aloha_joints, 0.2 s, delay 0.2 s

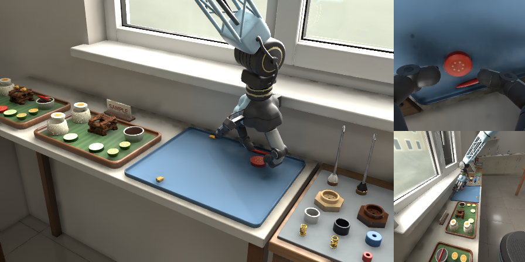R joints 38 63 8 75 -4 33 -91, 781 -447 829, 17 -2 -98, 50 86 7, 47, tips 0 -36 158, 30 125 157, 0 33 161, -30 125 157. Torso joints 584. Camera -68 -688 1336, 80 39 -45, 45 -89 2
[0.659, 1.100, 0.135, 1.309, -0.075, 0.582, -1.588, 0.31, 0.000, -0.036, 0.158, 0.030, 0.125, 0.157, 0.000, 0.033, 0.161, -0.030, 0.125, 0.157, 0.584]

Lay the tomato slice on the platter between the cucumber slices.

[0.658, 1.122, 0.134, 1.303, -0.078, 0.566, -1.587, 0.21, 0.000, -0.030, 0.158, 0.030, 0.125, 0.157, 0.000, 0.023, 0.161, -0.030, 0.125, 0.157, 0.584]
